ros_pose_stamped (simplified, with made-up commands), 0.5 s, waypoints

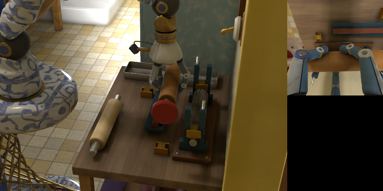R 546 -27 175, 3 -2 -100, 48 88 0, 45, tips 0 -28 146, 23 8 144, -33 21 148. Base. Camera 726 -1081 840, -19 82 -55, 97 22 0
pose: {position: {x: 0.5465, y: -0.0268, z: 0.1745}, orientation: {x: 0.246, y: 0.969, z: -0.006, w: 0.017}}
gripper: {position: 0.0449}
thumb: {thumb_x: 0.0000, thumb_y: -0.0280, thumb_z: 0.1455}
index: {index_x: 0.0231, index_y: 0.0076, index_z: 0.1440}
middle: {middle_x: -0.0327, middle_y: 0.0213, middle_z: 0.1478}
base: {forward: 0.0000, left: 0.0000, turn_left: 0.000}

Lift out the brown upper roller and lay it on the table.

pose: {position: {x: 0.4572, y: -0.0566, z: 0.0765}, orientation: {x: 0.245, y: 0.969, z: -0.023, w: 0.009}}
gripper: {position: 0.0304}
thumb: {thumb_x: 0.0000, thumb_y: -0.0216, thumb_z: 0.1434}
index: {index_x: 0.0151, index_y: 0.0096, index_z: 0.1420}
middle: {middle_x: -0.0152, middle_y: 0.0091, middle_z: 0.1421}
